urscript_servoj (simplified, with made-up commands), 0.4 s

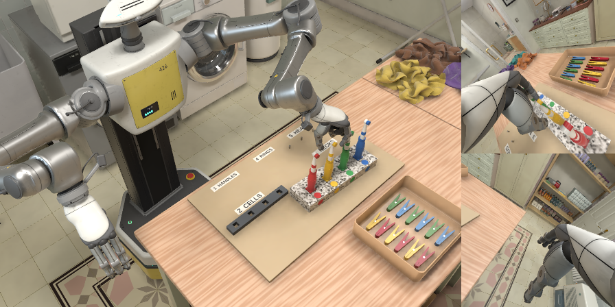R joints 47 96 -19 101 -95 82 -148, 553 -454 249, 0 0 -100, 98 -17 0, 104, tips 9 -10 133, 25 112 135, 7 113 135, -11 113 131. L joints 102 51 -87 102 75 -102 125, 706 188 197, 4 1 -100, -56 -83 -3, 28, tips 14 -21 134, 16 -82 135, 7 -47 77, -11 -44 70. Torso joints 620. Base. Camera 1128 -572 1076, -51 45 -73, 70 71 -6
right: servoj([0.8184, 1.6682, -0.3326, 1.7542, -1.6612, 1.4261, -2.5911])
right: rq_move(0)
right: set_thumb([0.009, -0.010, 0.133])
right: set_index([0.025, 0.112, 0.135])
right: set_middle([0.007, 0.113, 0.135])
right: set_ring([-0.011, 0.113, 0.131])
left: servoj([1.7829, 0.8860, -1.5259, 1.7768, 1.3121, -1.7856, 2.1813])
left: rq_move(187)
left: set_thumb([0.014, -0.021, 0.134])
left: set_index([0.016, -0.082, 0.135])
left: set_middle([0.007, -0.047, 0.077])
left: set_ring([-0.011, -0.044, 0.070])
set_torso([0.620])
set_base([0.000, 0.000, 0.0000])

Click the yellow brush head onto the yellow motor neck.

right: servoj([0.8200, 1.6672, -0.3331, 1.7578, -1.6634, 1.4276, -2.5874])
left: servoj([1.9119, 1.0007, -1.5559, 1.8048, 1.3871, -1.7328, 1.9968])
left: rq_move(182)
left: set_thumb([0.013, -0.019, 0.134])
left: set_index([0.016, -0.083, 0.135])
left: set_middle([0.006, -0.047, 0.080])
left: set_ring([-0.011, -0.044, 0.072])
set_base([0.000, 0.000, 0.0001])
